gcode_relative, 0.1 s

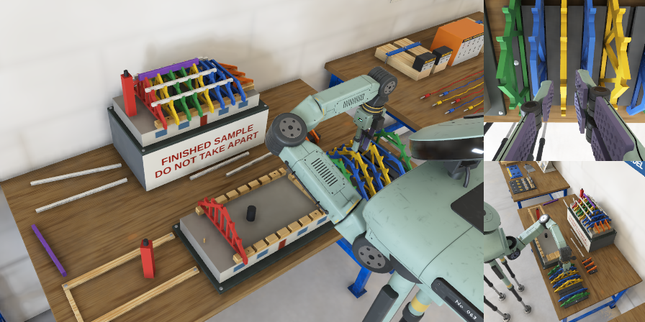R 559 -297 156, 0 0 -100, 0 -100 0, 24. Base. Camera -60 701 1062, 57 -46 -68, -58 -81 7

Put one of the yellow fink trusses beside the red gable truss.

G91 G1 X0.3 Y-0.3 Z-3.5
